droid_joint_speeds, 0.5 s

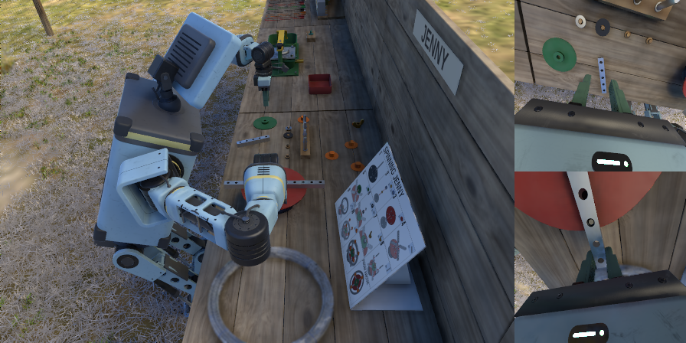R joints 125 57 -101 134 -89 84 2, 365 -222 931, 0 0 -100, 97 -25 0, 20. L joints 148 60 -111 107 107 -92 29, 469 335 1046, 0 -1 -100, -26 -96 1, 34. Torso joints 412. Base. Camera 239 -1089 1811, 9 78 -62, 98 -18 -8

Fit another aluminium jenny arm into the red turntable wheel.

[0.00, -0.01, -0.01, 0.01, -0.02, 0.01, 0.02, 0.72, 0.00, 0.00, 0.00, 0.00, 0.00, 0.00, 0.00, 0.69, 0.000, 0.000, 0.000, 0.000]
